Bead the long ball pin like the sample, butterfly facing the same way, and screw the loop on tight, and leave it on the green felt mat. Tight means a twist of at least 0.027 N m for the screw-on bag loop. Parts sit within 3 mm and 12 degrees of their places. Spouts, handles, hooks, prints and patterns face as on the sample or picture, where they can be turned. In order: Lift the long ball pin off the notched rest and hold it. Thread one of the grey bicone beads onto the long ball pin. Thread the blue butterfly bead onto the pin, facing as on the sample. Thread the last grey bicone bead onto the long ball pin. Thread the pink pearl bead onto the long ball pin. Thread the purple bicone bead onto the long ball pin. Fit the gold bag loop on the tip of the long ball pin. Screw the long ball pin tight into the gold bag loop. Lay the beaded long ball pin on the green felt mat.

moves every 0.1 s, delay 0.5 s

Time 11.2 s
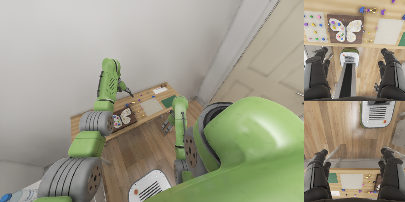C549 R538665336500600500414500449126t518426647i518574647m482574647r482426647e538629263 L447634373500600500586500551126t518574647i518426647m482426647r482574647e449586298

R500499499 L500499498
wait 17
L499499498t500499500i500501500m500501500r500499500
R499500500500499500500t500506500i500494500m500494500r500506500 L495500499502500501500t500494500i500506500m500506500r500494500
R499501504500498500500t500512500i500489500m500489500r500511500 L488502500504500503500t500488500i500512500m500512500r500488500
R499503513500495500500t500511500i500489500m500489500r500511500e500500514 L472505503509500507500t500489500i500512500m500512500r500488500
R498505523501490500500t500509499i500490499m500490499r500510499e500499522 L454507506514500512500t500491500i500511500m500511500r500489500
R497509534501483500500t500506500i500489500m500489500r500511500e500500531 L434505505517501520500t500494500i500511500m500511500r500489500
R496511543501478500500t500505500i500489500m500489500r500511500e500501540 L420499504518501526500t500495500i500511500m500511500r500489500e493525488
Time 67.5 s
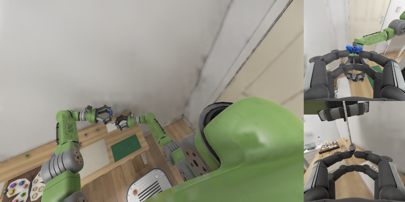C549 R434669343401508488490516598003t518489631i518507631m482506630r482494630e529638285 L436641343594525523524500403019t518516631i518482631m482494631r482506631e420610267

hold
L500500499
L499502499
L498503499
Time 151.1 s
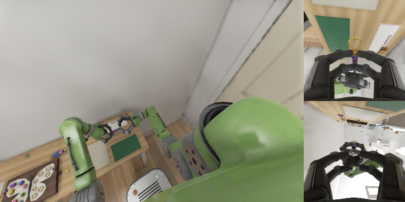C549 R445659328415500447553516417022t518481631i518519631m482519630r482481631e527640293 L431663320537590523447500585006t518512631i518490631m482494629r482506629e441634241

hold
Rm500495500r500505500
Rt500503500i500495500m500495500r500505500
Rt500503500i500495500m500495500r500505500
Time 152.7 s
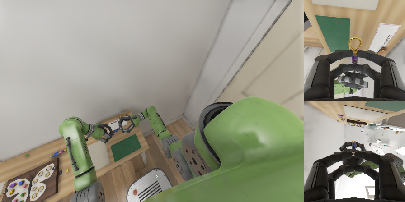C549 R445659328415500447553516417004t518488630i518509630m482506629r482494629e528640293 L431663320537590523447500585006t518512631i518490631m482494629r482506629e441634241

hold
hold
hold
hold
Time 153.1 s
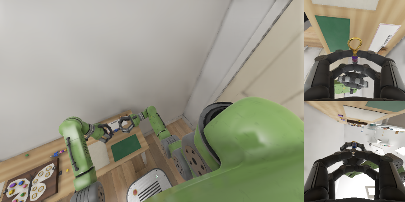C549 R445659329415500447553516417004t518489630i518508631m482506629r482494629e527640293 L431663320537590523447500585006t518512631i518490631m482494629r482506629e441634241

hold
R499499501491500495500
R498499503480500488500
R496499505466500479500
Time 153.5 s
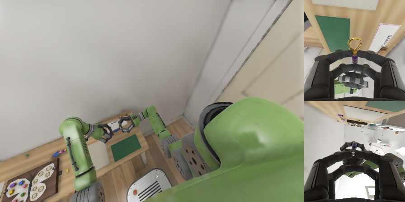C549 R445659329415500447553516417004t518489630i518508630m482506629r482494629e527640293 L431663320537590523447500585006t518512631i518490631m482494629r482506629e441634241

R496501506455500472500
R495503507449500468500
R496505506448500467500 L500499499501501500500
R497506505449500467500
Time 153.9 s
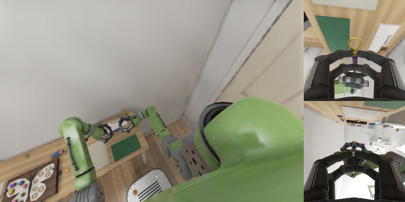C549 R445659329415500447553501415004t518489630i518508631m482506629r482494629e527639294 L431663320537590523447500585006t518512631i518490631m482494629r482506629e441634241

R498508503449500468500
R499508502448501468500 L501499499
R500509500448501467500
R501509498449500467500
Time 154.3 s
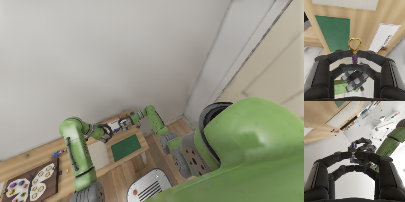C549 R443661332416500446537428441004t518489630i518508630m482506629r482494629e525637298 L431663320537590523447500585006t518512631i518490631m482494629r482506629e441634241

R502509496449500468500
R503508495449500468500
R504507493448500468500
R504505492448500468500
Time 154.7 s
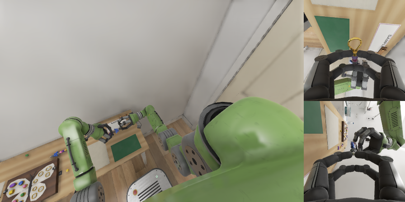C549 R442664334415500447495401509004t518489630i518508631m482506629r482494629e524634301 L431663320538590524447500585006t518512631i518490631m482494629r482506629e441634241

R505503491448500468500e501493498 Le499501501
R506501490448500467500
R506499490448500467500
R505497491449500468500
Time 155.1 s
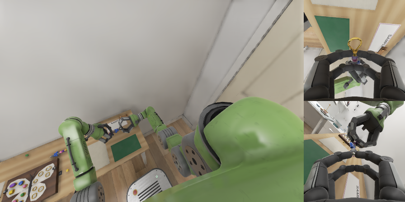C549 R443668332415500447456443570004t518489630i518508631m482506629r482494629e523633302 L431663320538590524447500585006t518512631i518490631m482494629r482506629e441634241

R505494492449500468500
R504492493448500468500
R504491494448500467500
R503490496448500468500
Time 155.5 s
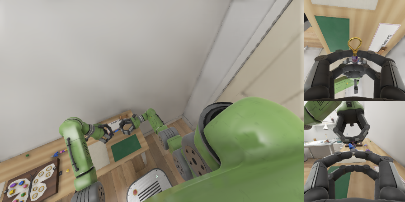C549 R445670329415500447449527581004t518489630i518508631m482506629r482494629e524631300 L431664320538590524447500585006t518512631i518490631m482494629r482506629e441635241

R501490497448500468500e501494498
R500489499448500468500e501495498 Le499501501
R499490501450500469500e500498499
R499492502460500475500e499497501
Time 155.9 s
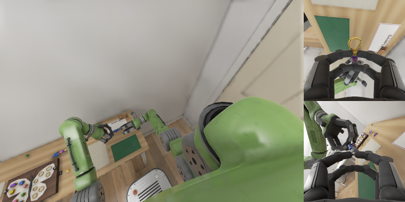C549 R447667326416500447478591535004t518489630i518508631m482506629r482494629e525627298 L431664320538590524447500585006t518512631i518490631m482494629r482506629e441635241

R499495501471500482500e499496503 Le500501501
R499496501485500490500
R500498500494500496500
hold
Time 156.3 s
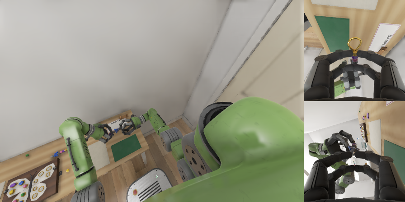C549 R447663326415500447522591465004t518489630i518508631m482506629r482494629e526624297 L431664320537590524447500585006t518512631i518490631m482494629r482506629e441635241

hold
Rt500504498i500493496m500495497r500505497
Rt500501499i500497499m500498499r500502499
R500500499t500499500i500501500m500501500r500499500
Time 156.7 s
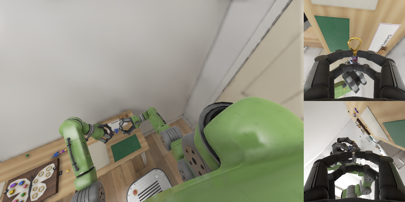C549 R446661327415500447537573442004t518489630i518508631m482506629r482494629e525623298 L431664320538590524447500585006t518512631i518490631m482494629r482506629e441635241

Rt500499500i500501500
Rt500498500i500502500m500502500r500498500
Rt500498500i500502500m500502500r500498500
Rt500494499i500507499m500507500r500493500
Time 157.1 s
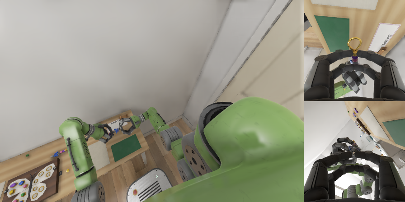C549 R446661327415500447537573442004t518488631i518509631m482506629r482494629e525623298 L431664320538590524447500585006t518512631i518490631m482494629r482506629e441635241

Rt500494500i500509500m500510501r500490501
Rt500497500i500507500r500491501
hold
Rm500503500
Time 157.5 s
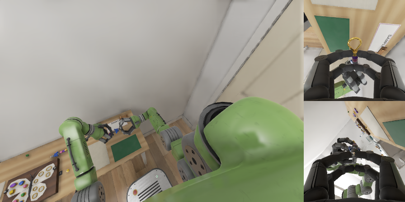C549 R446662327415500447537573442009t518486631i518511631m482508629r482492630e525623298 L431664320538590524447500585006t518512631i518490631m482494629r482506629e441635241

hold
R501499499502500501500m500501500
R501501498509500506500
R502503497520500512500
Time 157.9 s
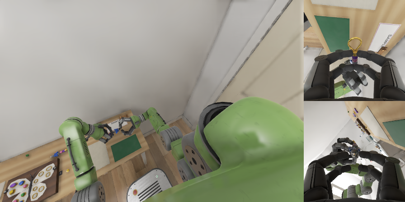C549 R446662327415500447537573442022t518481631i518519631m482518630r482482631e525623298 L431664320538590524447500585006t518512631i518490631m482494629r482506629e441635241

R502505496534500521500
R502507497545500528500
R501509498550500532500
R500509500551500532500
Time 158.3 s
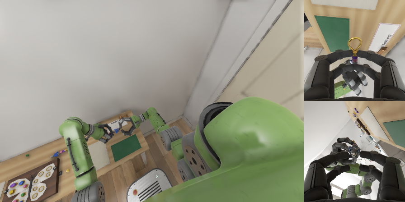C549 R447662326415500447534577446022t518481631i518519631m482519630r482482631e526624298 L431664320538590524447500585006t518512631i518490631m482494629r482506629e441635241

R499509501551500532500
R498508503552500532500
R497507505552500532500
R496505506552500532500 Lt500491494i500516489
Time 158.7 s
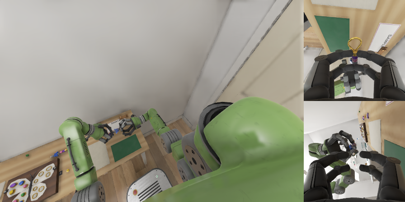C549 R447665326415500447501600499022t518481631i518519631m482519630r482481631e526628296 L431664320538590524447500585006t518512631i518490631m482494629r482506629e441635241

R495503507552500532500
R495501507552500532500
R495499508552500532500
R495497507552500532500
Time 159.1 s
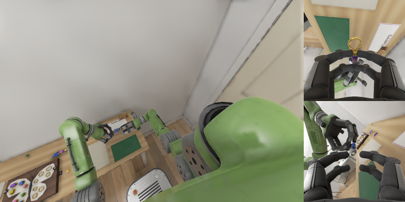C549 R446668327415500447460566563022t518481631i518519631m482519630r482481631e526632297 L431664320538590524447500585006t518512631i518490631m482494629r482506629e441635241

R496495506552500532500
R497493505552500532500
R497491504551500532500
R498490503551500532500
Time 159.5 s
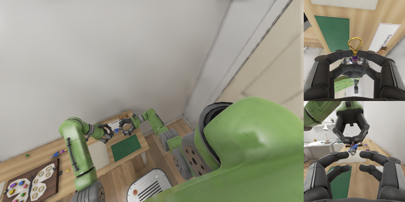C549 R444669330415500447447485584022t518481631i518519631m482519630r482481631e524634300 L431664320538590524447500585006t518512631i518490631m482494629r482506629e441635241

R499490501552500532500
R501489499552500532500
R502489497552500532500
R503491496551500532500
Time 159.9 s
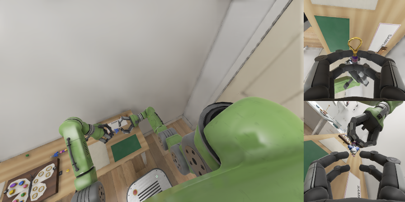C549 R442667333415500447472415545022t518481631i518519631m482519630r482481631e523635302 L431664320538590524447500585006t518512631i518490631m482494629r482506629e441635241

R503492494551499532500
R504493493552499532500
R505494492552500532500
R505497491550500531500
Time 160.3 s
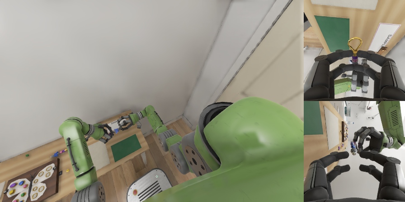C549 R442663333415500447516405474022t518481631i518519631m482519630r482481631e524637299 L431664320538590524447500585006t518512631i518490631m482494629r482506629e441635241

R504498492540500526500
R503499494528499518500
R502500497515500510500
R501499499506500504500
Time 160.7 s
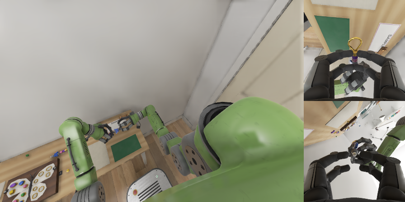C549 R444660331415501447549461422022t518481631i518519631m482519630r482481631e526639296 L431664320538590524447500585006t518512631i518490631m482494629r482506629e441635241

hold
hold
hold
hold
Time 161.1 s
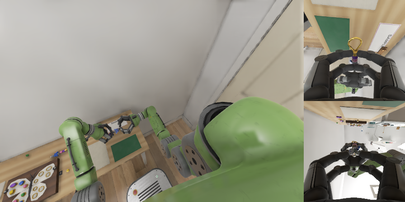C549 R445660329415500447553512416022t518481631i518519631m482519630r482481631e527641294 L431664320538590524447500585006t518512631i518490631m482494629r482506629e441635241

hold
hold
hold
hold
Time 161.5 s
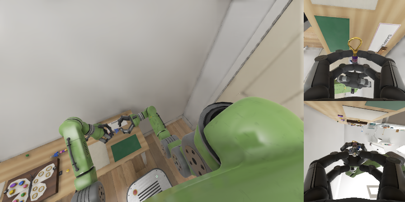C549 R445660329415500447553513416022t518481631i518519631m482519630r482481631e527641293 L431664320538590524447500585006t518512631i518490631m482494629r482506629e441635241

hold
hold
hold
hold
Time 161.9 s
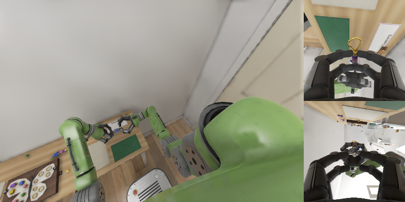C549 R445660329415500447553513416022t518481631i518519631m482519630r482481631e527641293 L431664320538590524447500585006t518512631i518490631m482494629r482506629e441635241

hold
hold
hold
hold
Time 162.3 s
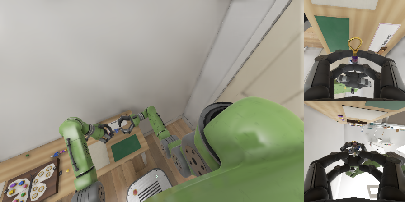C549 R445660329415500447553513416022t518481631i518519631m482519630r482481631e527641293 L431664320538590524447500585006t518512631i518490631m482494629r482506629e441635241

hold
hold
hold
hold
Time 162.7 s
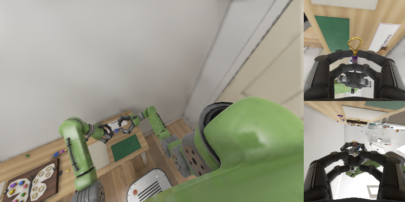C549 R445660329415500447553513416022t518481631i518519631m482519630r482481631e527641293 L431664320538590524447500585006t518512631i518490631m482494629r482506629e441635241

hold
hold
hold
Rt500505500i500495500m500496500r500505500
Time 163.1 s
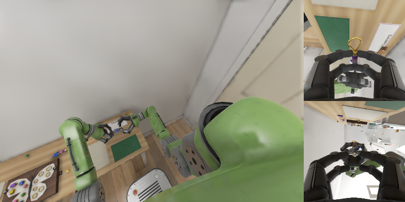C549 R445660329415500447553513416022t518481631i518519631m482519630r482481631e527641293 L431664320538590524447500585006t518512631i518490631m482494629r482506629e441635241

R501500498
Ri500495500m500495500r500505500
Rt500503500i500495500m500495500r500505500
Ri500495500m500495500r500505500
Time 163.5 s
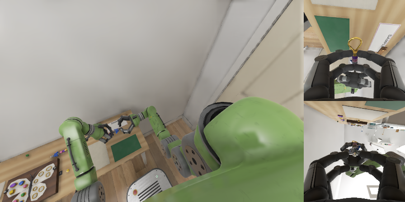C549 R445660329415500447553513416022t518481631i518519631m482519630r482481631e527641293 L431664320538590524447500585006t518512631i518490631m482494629r482506629e441635241

Rt500503500i500495500m500495500r500505500
Rt500503500i500495500m500495500r500505500
Rt500499500i500499499m500495500r500505500
R500499499i500500499m500495500r500504500
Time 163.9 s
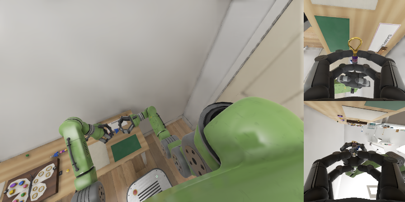C549 R445660329415500447553513416011t518486631i518514631m482514630r482487631e527641293 L431664320538590524447500585006t518512631i518490631m482494629r482506629e441635241

Rt500501499i500497498m500499499r500501499
Rt500505498i500493497m500497497r500504497
Rt500507497i500490495m500494495r500507495
Ri500490495m500493496r500508495
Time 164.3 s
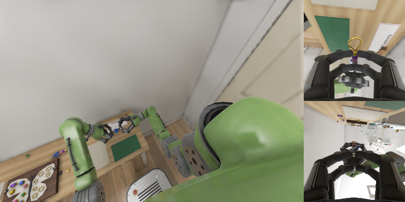C549 R445660329415500447553513416006t518488631i518510632m482508630r482493631e527641293 L431664320538590524447500585006t518512631i518490631m482494629r482506629e441635241

Rt500506497i500490495m500493496
hold
R501500498
hold
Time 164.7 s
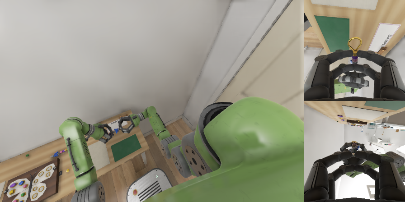C549 R445660329415500447553513416004t518489630i518509631m482507629r482494630e527641293 L431664320538590524447500585006t518512631i518490631m482494629r482506629e441635241

hold
R500499499
hold
hold
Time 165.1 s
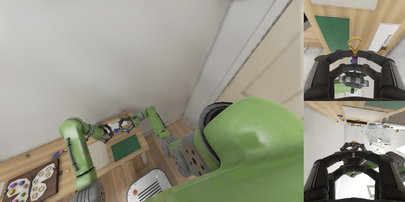C549 R445660329415500447553513416004t518489631i518509631m482506629r482495630e527641293 L431664320538590524447500585006t518512631i518490631m482494629r482506629e441635241

hold
R499499500491500494500
R498499502480500487500
R497500504466500479500
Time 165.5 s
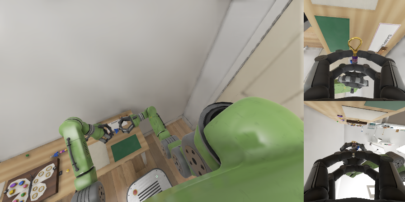C549 R445660329415500447553513416004t518489631i518509631m482506629r482495630e527641293 L431664320538590524447500585006t518512631i518490631m482494629r482506629e441635241

R496501506455500472500
R496503506450500469500
R496504506449500468500
R497506504448500468500
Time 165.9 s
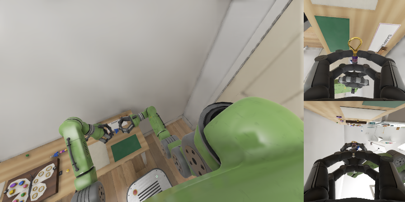C549 R445660329415500447553497415004t518489631i518509631m482506629r482495630e527640294 L431664320538590524447500585006t518512631i518490631m482494629r482506629e441635241

R498507503449501467500
R499508501449500467500
R500508500449500468500
R501508498448500468500
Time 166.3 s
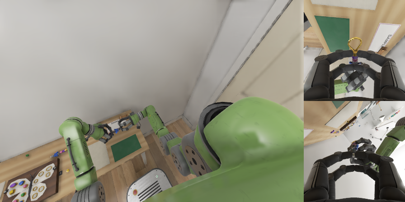C549 R443661332416500446537427443004t518489631i518509631m482506629r482495630e525638298 L431664320538590524447500585006t518512631i518490631m482494629r482506629e441635241

R502508497448501467500
R503507495449500467500
R504506493449500468500
R505504492449500468500
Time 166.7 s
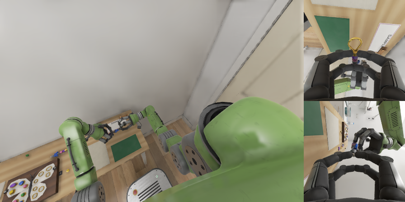C549 R442665333416500446494401510004t518489631i518509631m482506629r482495630e524636301 L431664320538590524447500585006t518512631i518490631m482494629r482506629e441635241

R505503491448501468500
R505500492448501468500
R505499491449500468500
R505497491449500468500
